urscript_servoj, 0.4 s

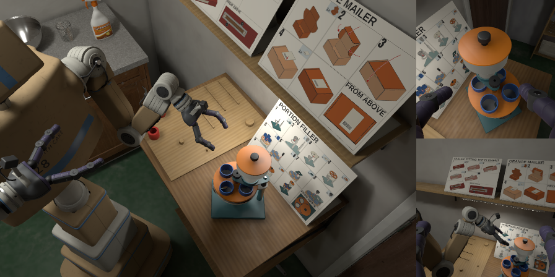R joints 80 41 -26 138 -53 4 -149, 284 -26 669, 18 98 -7, 98 -18 1, 126, tips 0 -74 146, 0 74 147. L joints 21 -5 14 136 5 -106 70, 462 334 376, 77 2 -64, 1 -100 -2, 80, tips 0 48 146, 0 -48 147. Torso joints 745. Base. Camera 734 -254 1289, -27 51 -82, 89 46 0
servoj([1.3990, 0.7099, -0.4615, 2.4119, -0.9186, 0.0713, -2.5952]) # right
rq_move(0) # right
set_thumb([0.000, -0.074, 0.146]) # right
set_index([0.000, 0.074, 0.147]) # right
servoj([0.3745, -0.0880, 0.2372, 2.3699, 0.0872, -1.8553, 1.2289]) # left
rq_move(94) # left
set_thumb([0.000, 0.048, 0.146]) # left
set_index([0.000, -0.048, 0.147]) # left
set_torso([0.745])
set_base([0.000, 0.000, 0.0000])

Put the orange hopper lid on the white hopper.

halt
